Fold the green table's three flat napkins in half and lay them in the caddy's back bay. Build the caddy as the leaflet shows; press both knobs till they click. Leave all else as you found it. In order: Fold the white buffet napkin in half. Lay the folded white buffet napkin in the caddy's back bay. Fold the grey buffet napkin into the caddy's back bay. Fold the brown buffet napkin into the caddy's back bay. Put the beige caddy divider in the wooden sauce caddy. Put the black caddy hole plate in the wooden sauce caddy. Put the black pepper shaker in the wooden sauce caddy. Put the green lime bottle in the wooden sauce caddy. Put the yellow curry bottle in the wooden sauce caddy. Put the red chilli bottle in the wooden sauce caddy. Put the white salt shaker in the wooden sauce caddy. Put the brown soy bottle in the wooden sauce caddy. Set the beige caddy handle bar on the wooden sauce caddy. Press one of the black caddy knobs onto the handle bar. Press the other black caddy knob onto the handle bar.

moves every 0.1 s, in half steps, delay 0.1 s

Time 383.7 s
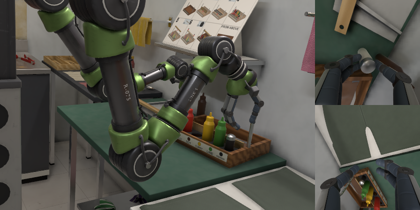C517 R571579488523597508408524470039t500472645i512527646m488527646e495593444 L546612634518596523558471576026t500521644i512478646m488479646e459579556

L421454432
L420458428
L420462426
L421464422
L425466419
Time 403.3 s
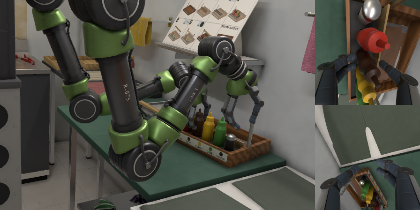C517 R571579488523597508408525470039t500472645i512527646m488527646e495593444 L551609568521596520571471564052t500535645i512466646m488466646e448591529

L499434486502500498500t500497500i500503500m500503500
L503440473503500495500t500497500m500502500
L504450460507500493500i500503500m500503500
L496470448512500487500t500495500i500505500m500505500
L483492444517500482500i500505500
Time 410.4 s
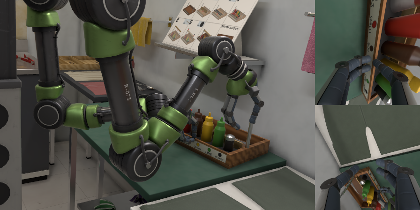C517 R571579488523597508408524470039t500472645i512527646m488527646e495593444 L542621550541583537562444556004t500521647i512499642m488501641e423597522

hold
Lt500480491
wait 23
L493500497t500483492i500498500m500498501
L496498503496502503500t500491496i500492502m500491503
L499500506t500499499i500485504m500484505
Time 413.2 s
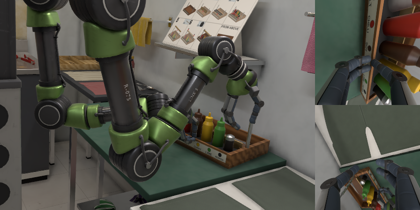C517 R571579488523597508408524470039t500472645i512527646m488527646e495593444 L543621550541583538561444556000t500517646i512499642m488501641e423597522

L502502508t500502500i500486504m500484504
L506506509t500503500
L508508511t500503500i500495501
L508510509
L503510505
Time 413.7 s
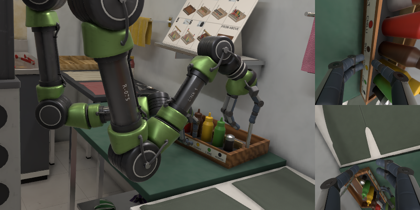C517 R570579487523597508408525470039t500472645i512527646m488527646e495593444 L544621552541584536563445556018t500518645i512484646m488483646e425596522

L500510502
hold
Lt500498500
Lt500497499
Lt500496499
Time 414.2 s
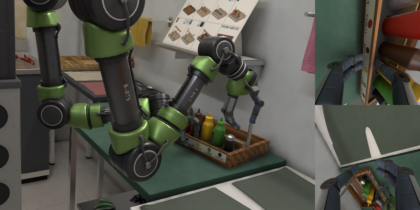C517 R571579488523597508408525470039t500472645i512527646m488527646e495593444 L545622552541584536563446556022t500522646i512483646m488483646e425596522

hold
Lt500495499
L495500497t500494499
L493500493
L490500492t500494498
L490502490t500493498
L490500490t500491497
L489500488
L487500488t500488496
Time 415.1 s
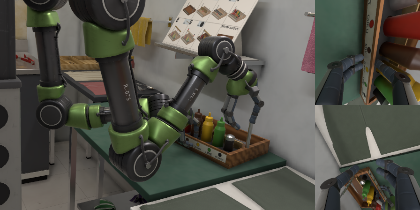C517 R571579488523597508408524470039t500472645i512527646m488527646e495593444 L544622552541584536563446556024t500524647i512483646m488483646e424596522

L487500486t500486496
L487500486t500484495
L487500484t500481495
L485500485t500479494
L484500483t500477493
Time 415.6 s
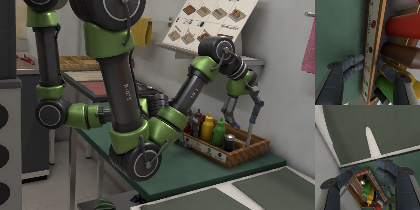C517 R571579488523597508408524470039t500472645i512527646m488527646e495593444 L543622551541584536562445556028t500527648i512483646m488483646e424597522

L485506487t500478493
L488506490t500481493
L487506488t500480492
L485504485t500479492
L482502483t500478491
